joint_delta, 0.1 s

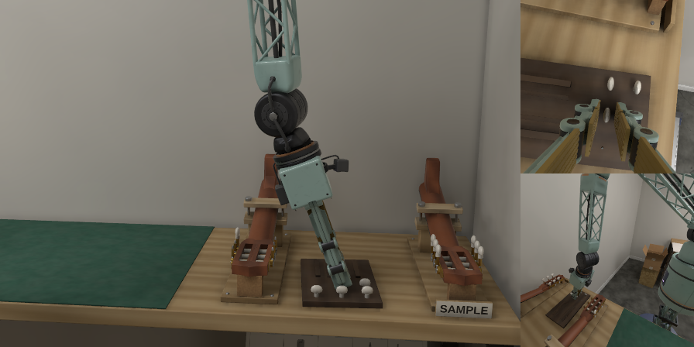R joints -40 56 117 53 -15 -16, 656 437 44, 35 2 -94, 6 -100 0, 24. Torso joints 332. Camera 632 -880 513, -10 97 -20, 99 10 1

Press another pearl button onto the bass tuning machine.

R501501501491499509500
